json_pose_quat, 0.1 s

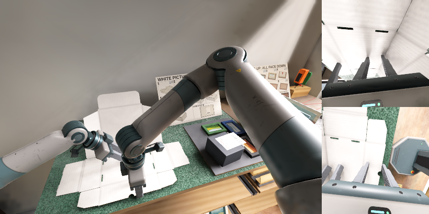R 457 -34 23, 8 -1 -100, -100 3 -8, 48. L 623 0 19, 14 -57 -81, 97 23 0, 45. Base. Camera 136 -25 574, 81 -25 -53, -29 -96 0
{"right": {"position": [0.457, -0.034, 0.023], "rotation": [0.025, -0.696, 0.717, -0.030], "gripper": 0.048}, "left": {"position": [0.623, 0.000, 0.019], "rotation": [0.243, 0.591, 0.745, -0.191], "gripper": 0.045}, "base": [0.000, 0.000, 0.000]}

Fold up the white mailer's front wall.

{"right": {"position": [0.471, -0.034, 0.044], "rotation": [0.033, -0.695, 0.718, -0.038], "gripper": 0.046}, "left": {"position": [0.622, 0.000, 0.002], "rotation": [0.235, 0.592, 0.748, -0.185]}}
